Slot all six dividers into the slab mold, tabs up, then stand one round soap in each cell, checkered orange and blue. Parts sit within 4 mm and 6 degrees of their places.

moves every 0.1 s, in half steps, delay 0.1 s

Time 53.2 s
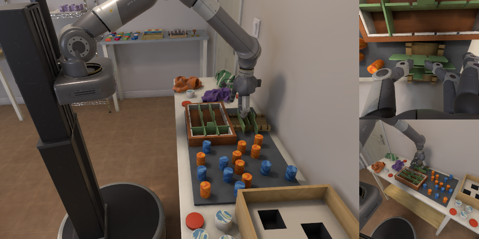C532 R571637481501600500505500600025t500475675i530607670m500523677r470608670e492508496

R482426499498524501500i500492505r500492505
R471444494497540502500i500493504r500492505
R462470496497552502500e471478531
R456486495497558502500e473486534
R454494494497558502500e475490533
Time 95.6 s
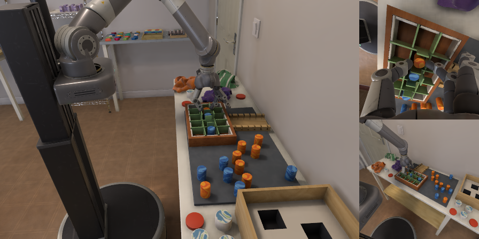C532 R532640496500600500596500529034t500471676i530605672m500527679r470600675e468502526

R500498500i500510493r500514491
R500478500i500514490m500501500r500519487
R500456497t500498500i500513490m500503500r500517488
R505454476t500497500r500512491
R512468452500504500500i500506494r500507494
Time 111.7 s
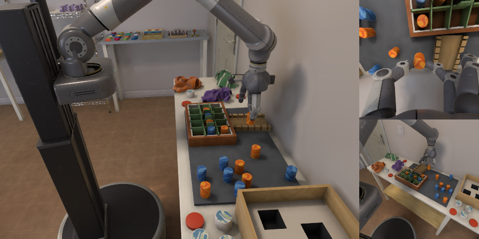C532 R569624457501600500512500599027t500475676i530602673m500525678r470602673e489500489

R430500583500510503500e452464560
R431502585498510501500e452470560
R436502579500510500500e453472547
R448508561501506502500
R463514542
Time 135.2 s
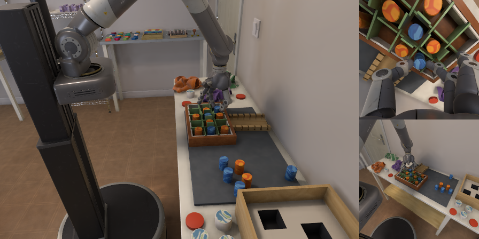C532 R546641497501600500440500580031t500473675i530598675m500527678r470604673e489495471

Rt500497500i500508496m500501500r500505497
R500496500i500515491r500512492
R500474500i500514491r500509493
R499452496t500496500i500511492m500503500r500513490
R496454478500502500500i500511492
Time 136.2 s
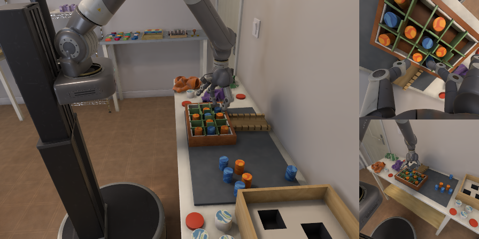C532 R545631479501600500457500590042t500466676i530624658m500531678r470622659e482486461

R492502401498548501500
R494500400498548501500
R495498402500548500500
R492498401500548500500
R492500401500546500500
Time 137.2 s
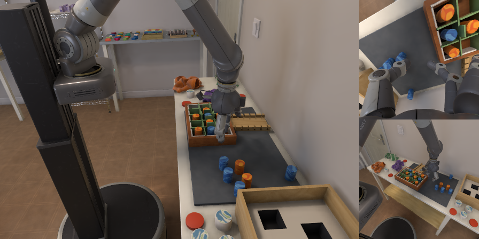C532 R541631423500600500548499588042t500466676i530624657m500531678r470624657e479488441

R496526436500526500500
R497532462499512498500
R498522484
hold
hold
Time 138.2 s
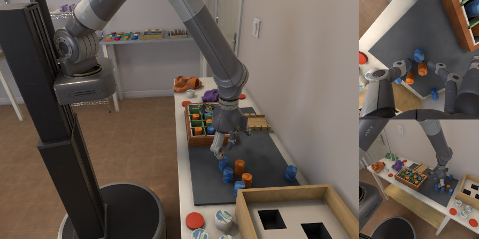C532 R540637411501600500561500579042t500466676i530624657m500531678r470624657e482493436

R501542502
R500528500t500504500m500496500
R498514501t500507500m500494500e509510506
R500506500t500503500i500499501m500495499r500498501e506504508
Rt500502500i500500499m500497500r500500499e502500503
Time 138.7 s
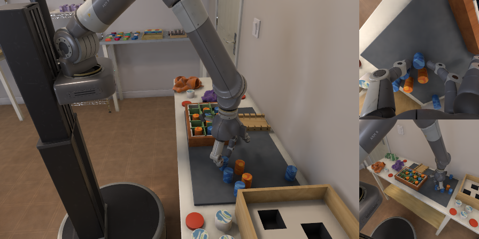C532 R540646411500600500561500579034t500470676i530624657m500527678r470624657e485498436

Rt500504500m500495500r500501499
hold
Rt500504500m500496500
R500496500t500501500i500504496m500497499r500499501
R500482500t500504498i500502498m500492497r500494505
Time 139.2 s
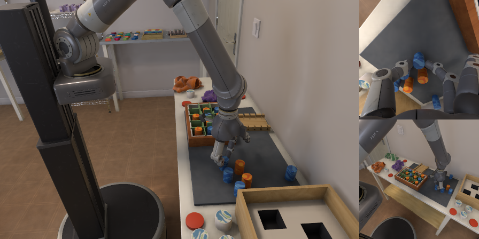C532 R540646411500600500561500579029t500473676i530620661m500525678r470625656e485498436

R500462500t500507498i500497502m500488496r500493506
R498436501500496500500i500494504r500492506
R498420507500490500500t500508498i500494504r500492506
R489424525500474500500i500497502m500489497r500492506
R483438547500458503500r500492505
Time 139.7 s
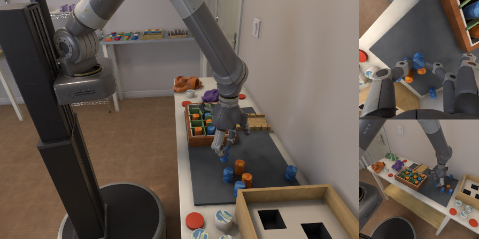C532 R540630412501600500556499583027t500473676i530607671m500524678r470615664e476487439

R477464567500448503500i500502499m500488496r500492505
R472488580500446500500r500492505
R470500584500446500500r500492505
R470500584501446502500i500501499r500492505
R471500586501446502500r500491504
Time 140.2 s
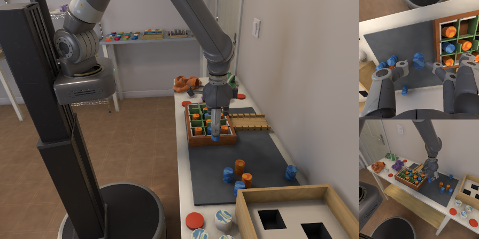C532 R532624432501600500509500600027t500473676i530608671m500524678r470603672e469478445

R471502583500446500500
R471500583500446500500
R470500584501448502500
R470500584501450502500
R471502578500452500500
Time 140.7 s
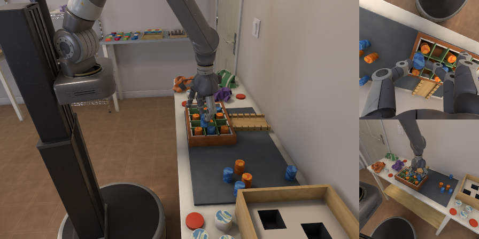C532 R524624456500600500458500591027t500473676i530603673m500524678r470595676e466475452

R477508564500468500500
R484512546500484500500
R492510523
hold
hold
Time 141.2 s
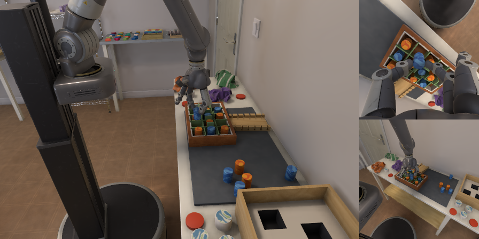C532 R519626469501600499440501580027t500473676i530603673m500524678r470595675e466474456

R500498500501500502500
hold
hold
R500532500
R500560500
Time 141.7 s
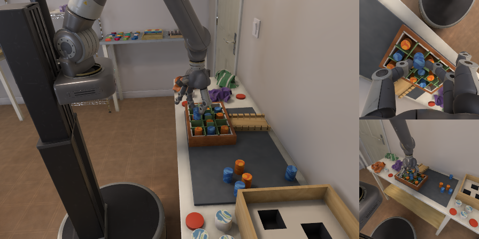C532 R520627469500600500440500580027t500473676i530603673m500524678r470595675e469476456

R500560500
R500544500
R497528500
R497518500t500505498i500504498m500491497r500499501
R500508500t500502499i500501499m500497499r500500501
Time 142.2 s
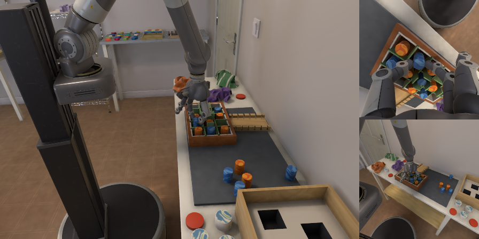C532 R519640469500600500440500580027t500473676i530603673m500524678r470595675e477482456

R500504500t500499500i500499500m500501500r500500499
Rt500498500i500499501m500502500r500500499
Rt500497500m500503500
Rt500497500r500501500
Rt500498500i500504497m500502500r500507497
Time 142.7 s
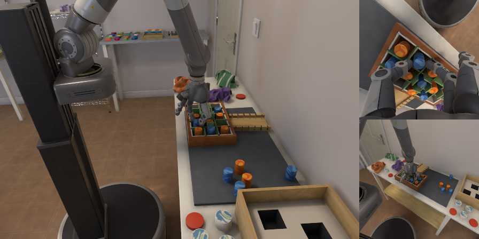C532 R519641469500600500440500580033t500471676i530604673m500526678r470595675e477483456

Ri500512492m500502500r500517491
R498490501i500515489r500517490
R498466501i500515489r500519488
R501452492500502500500t500497500i500510492m500503500r500514490
R509460471500504500500i500509492r500510492
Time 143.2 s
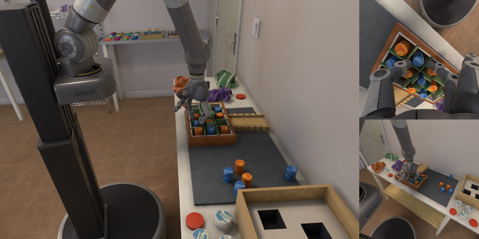C532 R519636469500600500440500580036t500469676i530617664m500529678r470616663e473479455

R517476445500510500500i500505496r500506495
R525490422500520500500i500503497
R530496409500530500500
R529498404500536500500
R529500404500536500500
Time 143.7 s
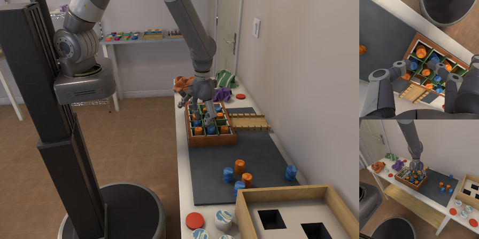C532 R525631450500600500456500590042t500466676i530624657m500531678r470625657e471480445

R529500404500536500500
R529500404499536498500e509518471
R529500404499538498500e511520475
R529500404500536500500
R529500404500536500500
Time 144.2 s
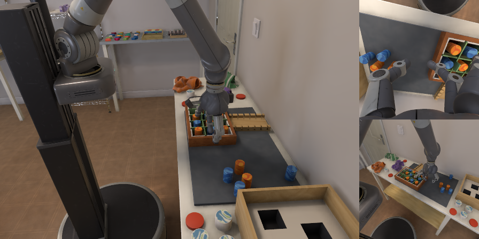C532 R533631423500600500490500600042t500466676i530625657m500531678r470625657e473485435

R529502404499536498500
R529508407499534498500
R525516420500528500500
R517528445498518501500
R509530471497508500500
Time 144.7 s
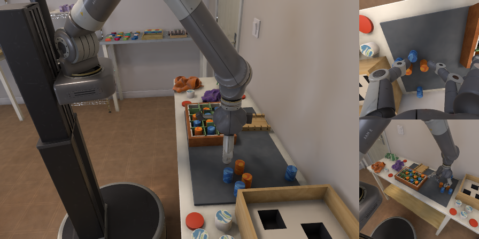C532 R541634399500600501521499598042t500466676i530625657m500531678r470625657e478495426

R503518490
hold
hold
hold
hold
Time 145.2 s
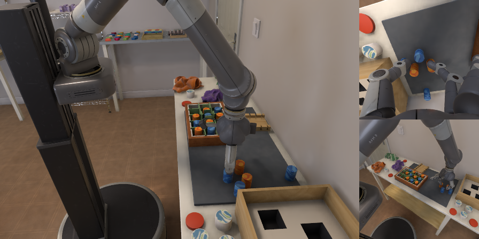C532 R542637396500600500523500597042t500466676i530625657m500531678r470625657e479497425

R498520501
R498540501
R500540500
R500528500t500504500m500496500
R500514500t500510500m500495500
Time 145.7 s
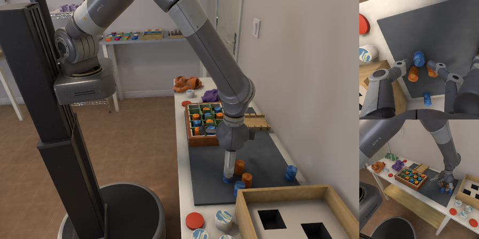C532 R542644397500600500523500597042t500466676i530625657m500531678r470625657e482501424

R500506500t500506500m500495500
Rt500505500m500495500
Rt500504500m500495500
Rt500502499m500497499
Rt500504499i500496503m500493498r500496503
R500498500t500507498i500493506m500489496r500493506
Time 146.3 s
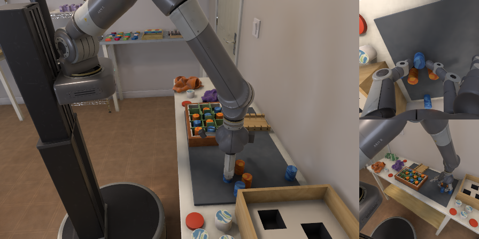C532 R542646397500600500523500597029t500474676i530624657m500526678r470625657e482502424

R498482501t500507498i500493506m500489496r500493506
R498460501t500508497i500492506m500488496r500492506
R500434503i500492506r500492506
R499418506500502500500i500492506r500492506
R492422530500504500500t500508498i500492505r500492505
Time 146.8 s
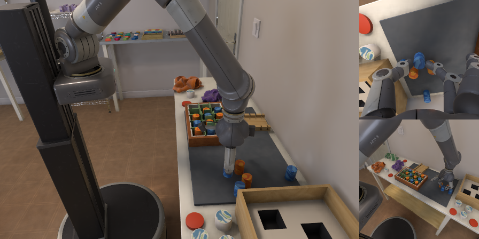C532 R541635397501600500523500597027t500474675i530613666m500525678r470613666e477493427

R486440559501506502500i500492505r500492505
R483468582501510502500i500492505r500492505
R480490594500510500500i500492505r500492505
R479500597500510500500i500492504r500492504
R478500598501510502500
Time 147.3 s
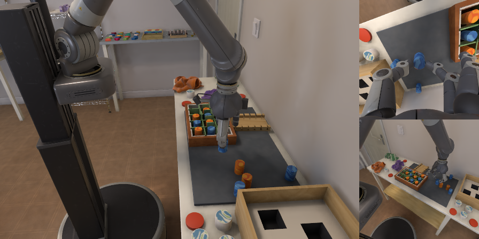C532 R537624417501600499530500595027t500474676i530601674m500525678r470602673e472482440

R478500598501510502500
R479500597501510502500i500497501r500497501
R479500597501510502500
R476500596501510502500
R476500597502510499500
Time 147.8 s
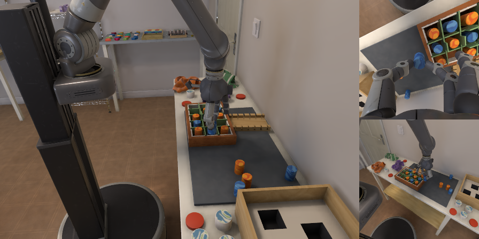C532 R531624444500600500540500592027t500474676i530595676m500525678r470595676e470477454

R476500597502510499500
R479498597500510500500
R479500597501510502500
R479500597501510502500e491494556
R478500595501508502500
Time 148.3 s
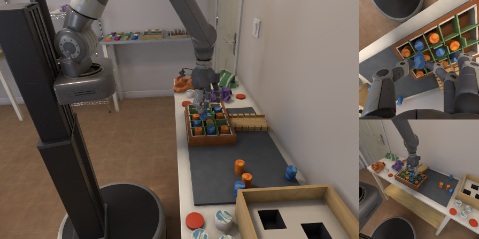C532 R525624471500600500549500587027t500474676i530595676m500525678r470595676e467474469

R478500595500508500500
R479502590500508500500
R483508572
R488514551
R493510525
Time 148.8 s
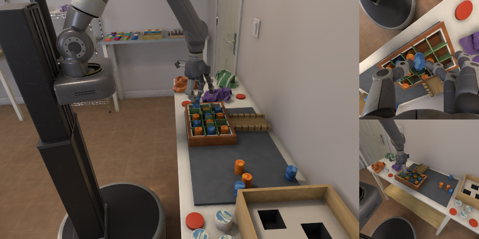C532 R519625494500600499554501584027t500474676i530595676m500525678r470595676e466475480

R499502506
hold
hold
R500530500
R497558500
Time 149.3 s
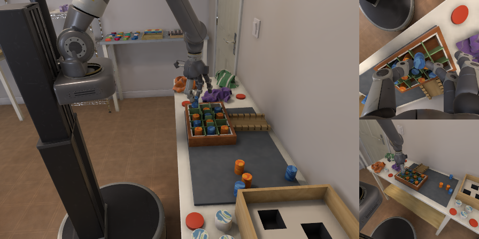C532 R519627496500600500554500584027t500474676i530595676m500525678r470595676e468476481

R499560498
R500544500
R499528498
R500516500t500506498m500491497
R500508500t500502499m500497499
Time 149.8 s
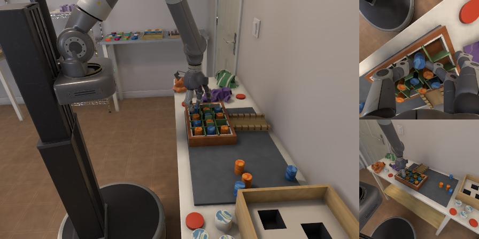C532 R518640496500600500554500584027t500474676i530595676m500525678r470595676e475483483

R500504500t500499500m500501500
Rt500498500m500502500
R500500500t500497500m500503500
hold
Rt500497500i500504498m500501500r500504498
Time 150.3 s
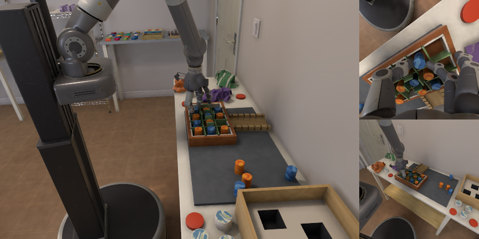C532 R519640496500600500554500584033t500472676i530595676m500528678r470595676e476483483

Ri500515492r500515492
R500486500i500520489r500520489
R500462500t500499500i500519488r500519488
R502454489500502500500t500497500i500515489m500503500r500514490
R507464465i500510492r500510492
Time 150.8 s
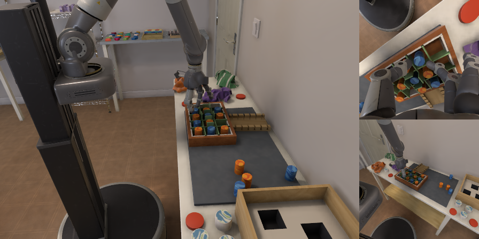C532 R519635496500600500554500584036t500469676i530615665m500529678r470615664e471479481

R515478439500506500500i500507494r500507494
R521490417500514500500
R523498406500520500500i500502498
R525500405500524500500r500501499
R525500405500524500500
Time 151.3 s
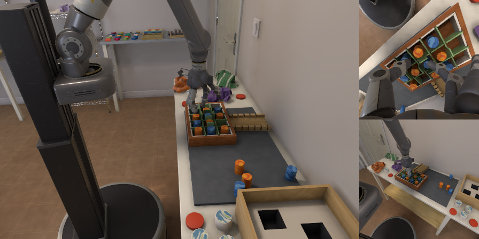C532 R524631476500600500564500577041t500467676i530624657m500531678r470624657e472478470

R525500402500526500500
R524500404500526500500
R524500404500526500500
R524500404498526501500
R524498404499524498500
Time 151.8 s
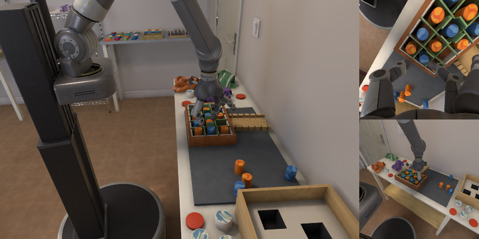C532 R530631449500600500581500558041t500467676i530624657m500531678r470624657e475481457

R525500405499524498500
R524500404500526500500
R525500405500526500500
R525500405499526498500
R525498405499526498500
